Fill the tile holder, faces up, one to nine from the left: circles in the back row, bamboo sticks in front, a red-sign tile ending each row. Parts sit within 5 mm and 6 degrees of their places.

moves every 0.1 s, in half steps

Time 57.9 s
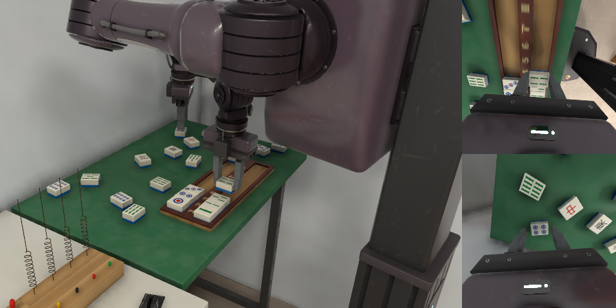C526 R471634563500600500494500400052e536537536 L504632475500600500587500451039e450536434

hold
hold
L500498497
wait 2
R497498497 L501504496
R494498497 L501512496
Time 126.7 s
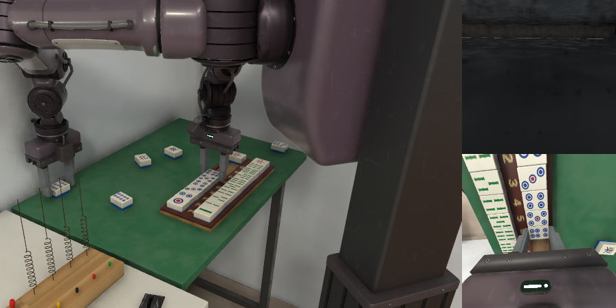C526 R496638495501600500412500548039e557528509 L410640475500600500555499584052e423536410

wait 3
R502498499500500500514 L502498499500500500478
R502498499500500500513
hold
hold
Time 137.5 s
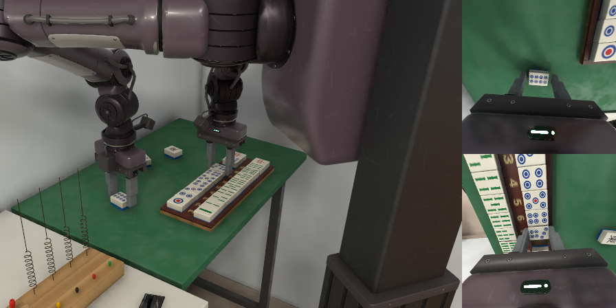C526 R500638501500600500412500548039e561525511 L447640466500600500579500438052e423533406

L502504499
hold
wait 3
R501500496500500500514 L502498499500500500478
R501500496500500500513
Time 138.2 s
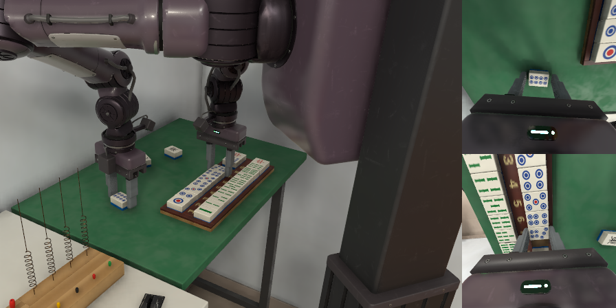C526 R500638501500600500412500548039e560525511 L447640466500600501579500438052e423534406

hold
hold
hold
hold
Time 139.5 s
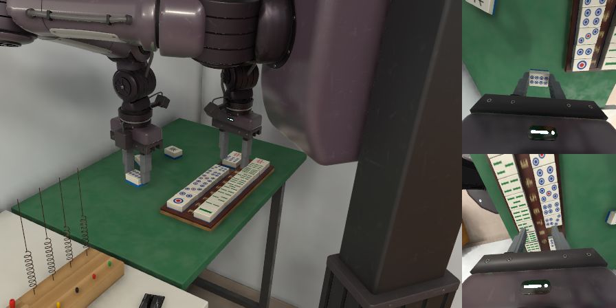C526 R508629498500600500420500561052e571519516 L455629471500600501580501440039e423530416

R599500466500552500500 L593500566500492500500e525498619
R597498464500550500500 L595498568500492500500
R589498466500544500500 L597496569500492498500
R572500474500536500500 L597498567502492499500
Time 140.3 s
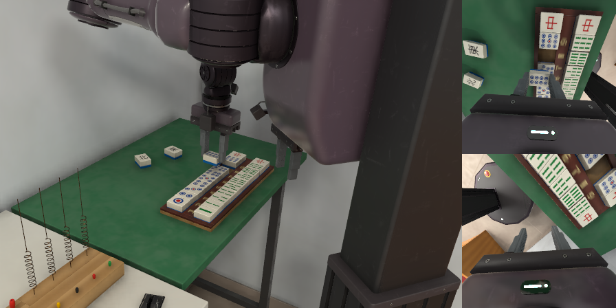C526 R539629488500600500464500593052e592522523 L498630504500600500586500450039e444533462

L546508532502496499500
L525504516
L509500504
L502498500
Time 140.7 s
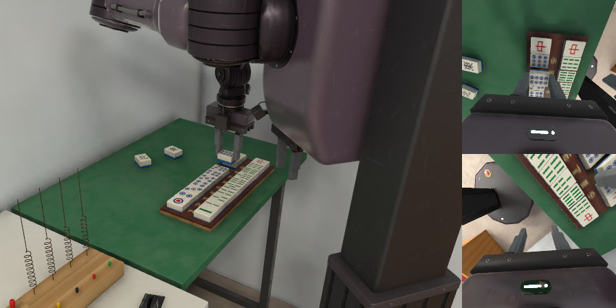C526 R539629488500600500464500593052e592522523 L504631509500600500587500451039e450535467

hold
hold
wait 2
R499500498 L499498498
hold
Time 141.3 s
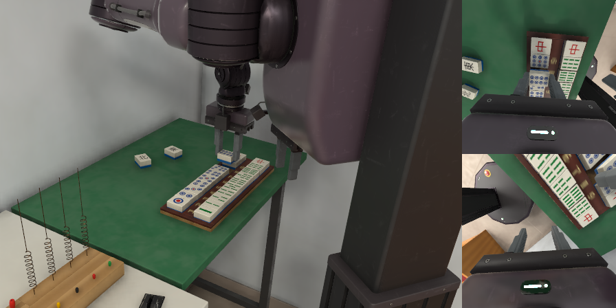C526 R539629488500600500464500593052e591522523 L504631509500600501587500451039e450535467

L499500498
hold
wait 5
L500500498
L500504498
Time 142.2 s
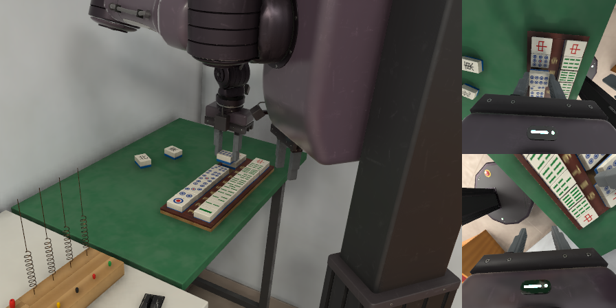C526 R539629488500600500464500593052e591522523 L504631509500600501587500451039e450535467

L501510496
L501510496
L500510498
L500510498
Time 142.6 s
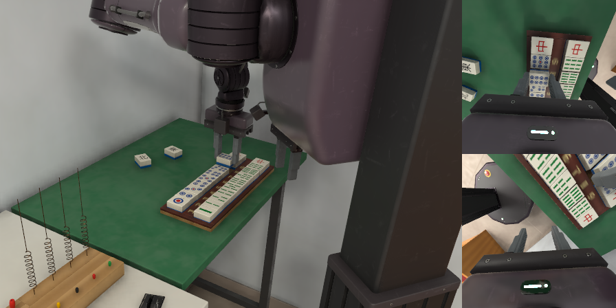C526 R539629488500600500464500593052e591522523 L504634509500600501587500451039e450536467

L501510496
L500510498
L500510498
L502508499
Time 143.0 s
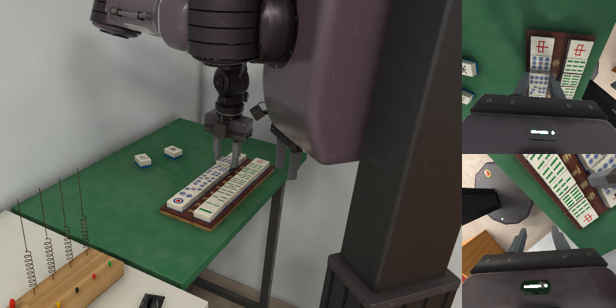C526 R539629488500600500464500593052e591522523 L504636508500600500587500451039e450538467

L502508499
L500508498
L500506498
hold
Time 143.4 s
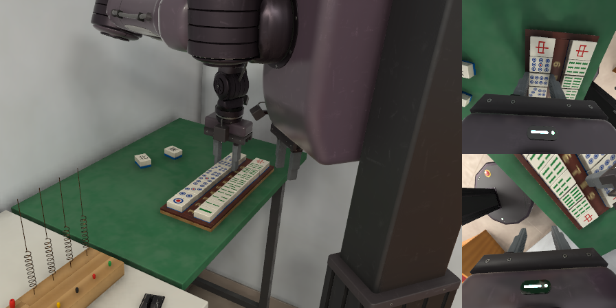C526 R539629488500600500464500593052e591522523 L504638508500600501587500451039e451539467

hold
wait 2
L500500498500498500514
L500500498500498500513
hold
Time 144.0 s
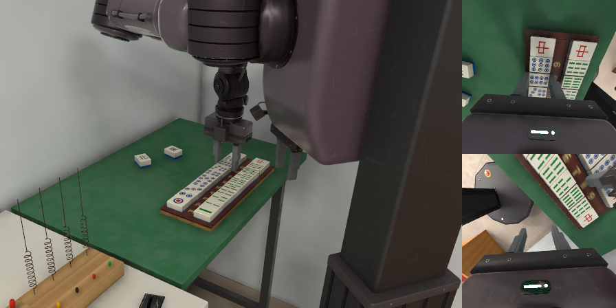C526 R539629488500600500464500593052e591522523 L504638508500600501588500452039e451539467

hold
hold
L502498499
R501496502 L502490499
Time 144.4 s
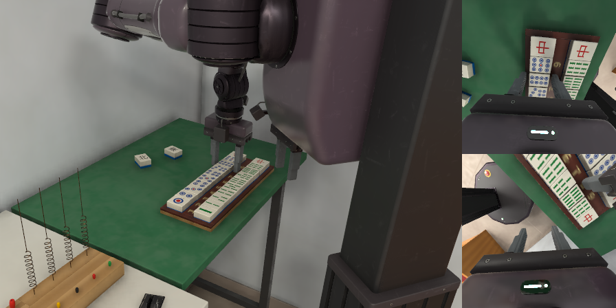C526 R539629488500600499464500593052e591522523 L504638508500600500588500452053e451539467

R503490515 L500470498
R504484534 L495456495e494472499
R508476553 L480456487
R508468568 L460462478
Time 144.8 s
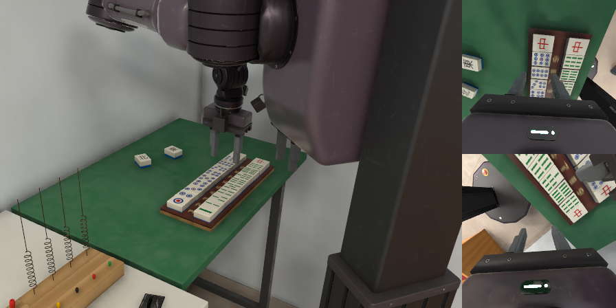C526 R539626496500600500464500593052e597519523 L502631507500600501588500452052e448534465

R507466574 L438468468
R506466578 L421466460
R508464578e526474494 L412458454e449450430
R510464577e520472493 L408450453e451442420
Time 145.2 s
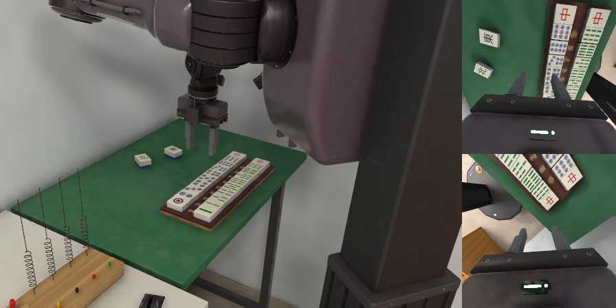C526 R541618513500600499464501593052e605513522 L485623499500600501588500452052e436527451

R510464577 L408448453e460448418
R508466576 L412450454e463462413
R508468570 L421454460e472482421
R509474558 L434464466e481492436
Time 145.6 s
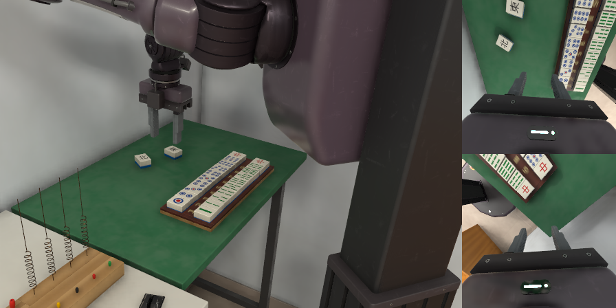C526 R542611530500600499464501593052e609509521 L466612490501600501588500452052e427519431

R507482541 L453474474
R505488524 L473482483
R504494509 L490490491
hold
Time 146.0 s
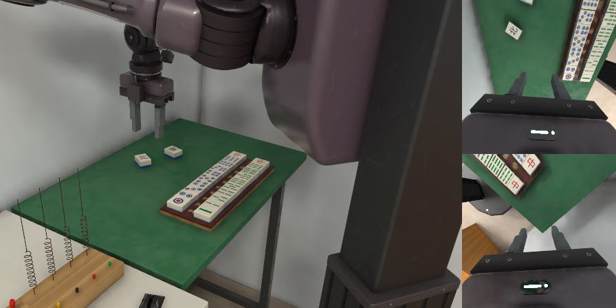C526 R543608536500600499464501593052e609507520 L458608486501600501588500452052e425518423

R502500499
hold
hold
hold
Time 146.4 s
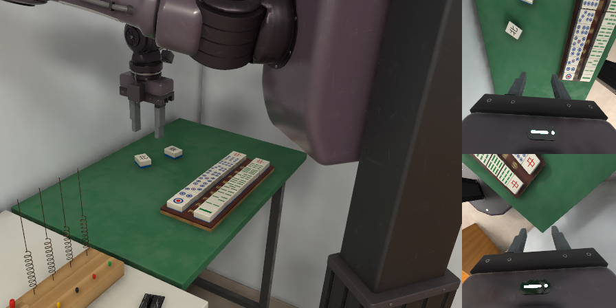C526 R543608536500600499464500593052e609508520 L458608486500600501588500452052e425518423

hold
hold
hold
hold
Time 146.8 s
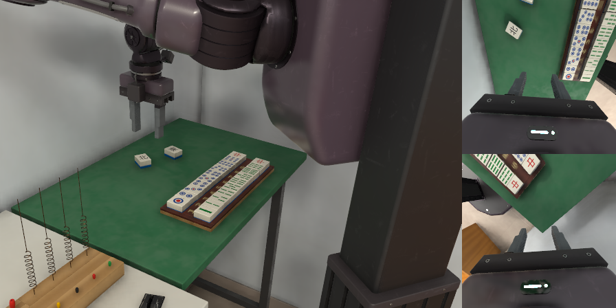C526 R543608536500600499464500593052e609508520 L458608486500600500588500452052e425518423

hold
hold
hold
hold
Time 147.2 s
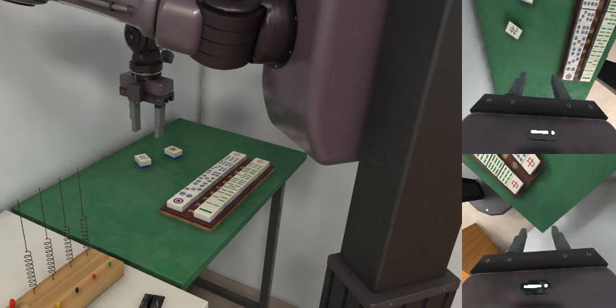C526 R543608536500600499464500593052e609508520 L458608486500600500588500452052e425518423

done
